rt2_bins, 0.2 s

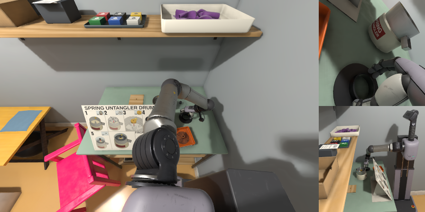R -114 -524 25, 0 1 -100, 91 -41 -1, 55, tips 13 7 104, 20 75 105, 6 75 105, -8 34 55. Base. Head -86 52. Camera 54 -78 694, 5 -62 -78, -100 -7 0

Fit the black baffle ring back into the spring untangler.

0 128 128 126 127 128 128 75 128 125 128 128 128 128 128 128 128 128 128 128 128 128 128 128 128
